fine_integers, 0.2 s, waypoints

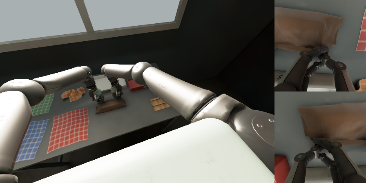R 602 -2 848, -10 0 -99, -1 100 0, 0, tips 0 -1 142, 23 -10 140, 0 14 149, -23 -12 140. L 609 162 852, -10 0 -100, 0 100 0, 0, tips 0 2 142, 23 12 140, 0 -13 149, -23 10 140. Base. Head -18 54. Camera 127 -22 1544, 56 -18 -81, -31 -95 0
60222,-225,84774,93,-30378,27,0,0,-76,14165,2303,-962,14013,0,1370,14933,-2303,-1203,13999,60912,16193,85164,18,-30457,-2,0,0,185,14245,2303,1157,13996,0,-1303,14911,-2303,1043,14002,0,0,0,-3154,9410

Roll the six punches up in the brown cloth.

60241,-228,84768,90,-30378,28,116,0,-1676,14365,2303,1438,14613,0,1670,14633,-2303,997,14599,60919,16204,85146,18,-30459,-3,12,0,1585,14345,2303,-1143,14496,0,-1703,14611,-2303,-1657,14602,4,7,1,-3156,9409
